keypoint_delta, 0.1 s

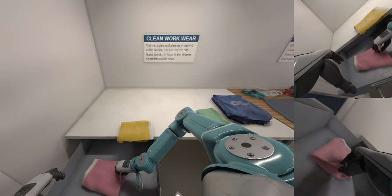R -144 659 269, -20 98 6, -94 -21 26, 0, tips 14 46 123, 19 59 125, 4 59 124. L -317 452 122, -2 100 9, 23 9 -97, 88, tips 15 5 125, 21 -98 125, 4 -98 126. Base. Head -45 30. Camera 1354, 0 50 87, 100 0 0

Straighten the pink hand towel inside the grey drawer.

R501501501502500500502500500t502496497i502502499m501509500 L500500501501501495499500504t500500500i500500500m500499500 B500500500
